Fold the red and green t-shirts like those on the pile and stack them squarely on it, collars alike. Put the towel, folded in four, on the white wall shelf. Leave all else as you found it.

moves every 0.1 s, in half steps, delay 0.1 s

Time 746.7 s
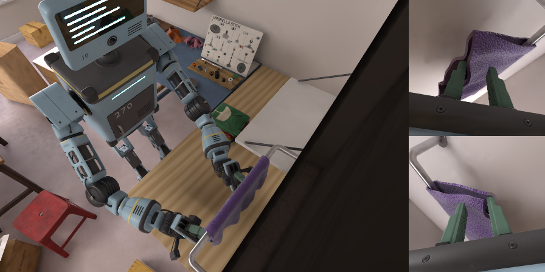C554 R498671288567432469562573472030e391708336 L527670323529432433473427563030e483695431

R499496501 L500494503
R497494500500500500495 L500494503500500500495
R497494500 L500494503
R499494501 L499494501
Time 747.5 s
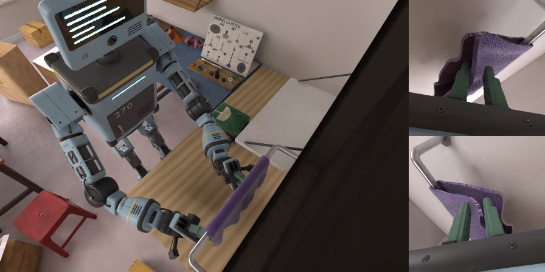C554 R498669288567432469562573472020e390708336 L527668324529432433473427562020e484696433

hold
hold
hold
hold
hold
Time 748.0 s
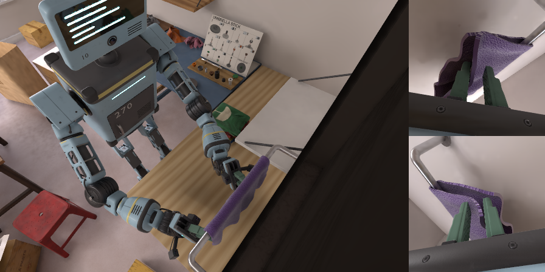C554 R498669288567432469562573472020e390708336 L527668324529432433473427562020e484696433

hold
hold
R500498500500500500490 L500498500500500500494
L500496500500500500489
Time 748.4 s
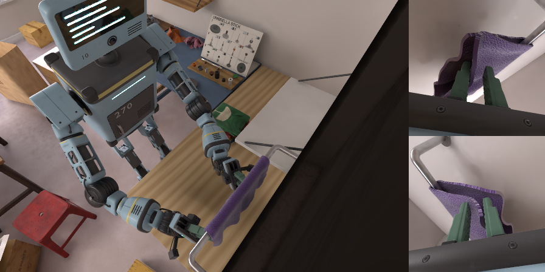C554 R498669288567432469562573472020e390708336 L527668324529432433473427562020e484696433

R500496500
R500496500500500500495 L500498500500500500491
R500496500500500500495 L500496500
hold
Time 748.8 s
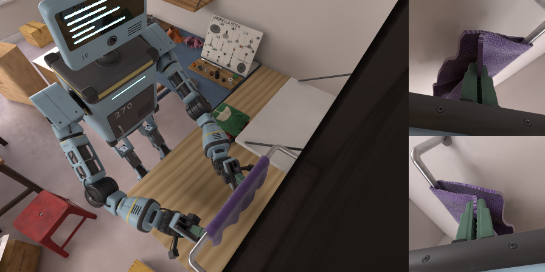C554 R498668288567432469562573472004e390708336 L527667324529432433473427562003e484696433

hold
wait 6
R489512506503496506500 L489514503507504501500
R477524511505492514500 L476528507514510506500
R472530514505492517500 L469534511517512506500
